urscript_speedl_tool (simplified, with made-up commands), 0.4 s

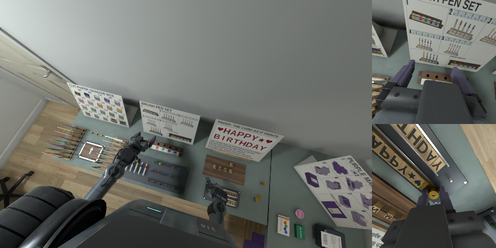R 183 977 -161, 0 100 0, -73 0 -69, 29. L -250 776 173, 18 74 65, 96 0 -26, 94. Base. Camera 1005, 0 95 31, 100 0 0

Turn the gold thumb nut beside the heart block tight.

right: speedl(in_tool([0.000, -0.002, -0.035, 0.00, 0.02, -1.80]), a=5)
right: rq_move(166)
left: speedl(in_tool([0.000, 0.000, 0.000, 0.00, 0.00, 0.00]), a=5)
left: rq_move(0)
set_base([0.000, 0.000, 0.000])
